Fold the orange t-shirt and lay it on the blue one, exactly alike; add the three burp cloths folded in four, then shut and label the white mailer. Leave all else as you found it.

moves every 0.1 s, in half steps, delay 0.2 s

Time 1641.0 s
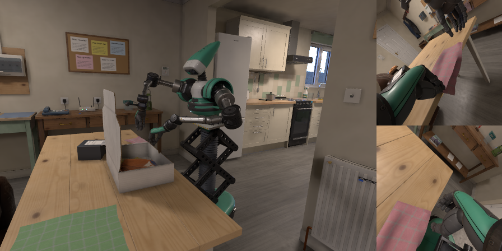C512 R414584606514597482450523584048t515516625i521579625m504579625r487579622l473579609e426499672 L447596559477597505594524477000t513451623i522450626m504452626r487453622l472451609e553543508

R501494503507482511500
R501494503509480512500l499503500
R500496504508480514500e507480488
R501496505508480514500
R502494504509478512500
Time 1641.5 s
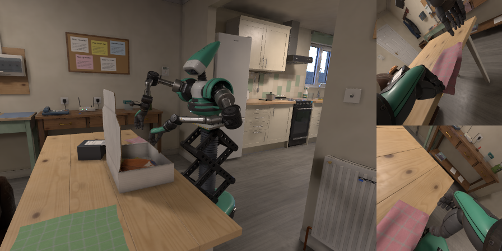C512 R414582608506599491434511575058t515510624i521583625m504583625r487584622l472585609e427497670 L447596559477597505594524477000t513451623i522450626m504452626r487453622l472451609e553543508

R502496504511478513500
R502496504510478515500
R502498504510476515500
R502498504510474515500e500498500
R502498504510474515500e496510502
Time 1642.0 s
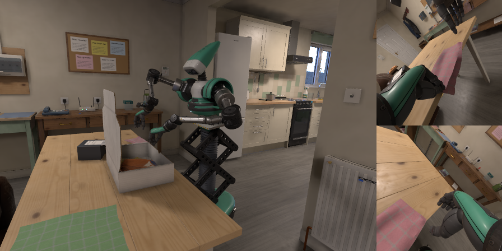C512 R414582609494600499420495560058t515510624i521583625m504583625r487584622l472586609e429493667 L447596559477597505594524477000t513451623i522450626m504452626r487453622l472451609e553543508

R504498505510476515500
R504498505510476515500
R505498503510474518500
R505500503510472518500
R505500503509472517500e499504497
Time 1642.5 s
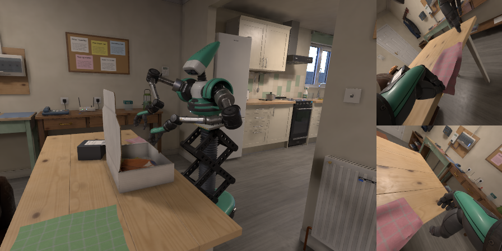C512 R414581610479598505410479538058t515510624i521583625m504583625r487584622l472586609e429492666 L447596559477597505594524477000t513451623i522450626m504452626r487453622l472451609e553543507

R505502503504472516500e494514510
R506504506500472516500e490520520
R506504506496472519500e487528525
R507500504493472519500e489522526
R510508506494470517500e492526528
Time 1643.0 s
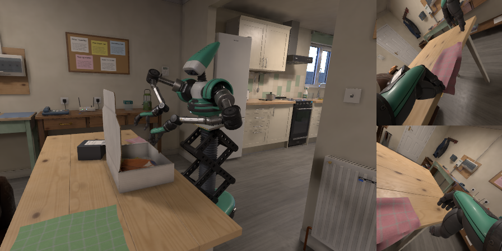C512 R415582611462592503408462512058t515510624i521583625m504583625r487584622l472586609e428494667 L447596559477597505594524477000t513451623i522450626m504452626r487453622l472451609e553544507

R509508505494470517500e490526532
R507506504494470517500e493526531
R509508505494470517500e494524529
R510508506492470516500e495526535
R510510503492470516500e495548562
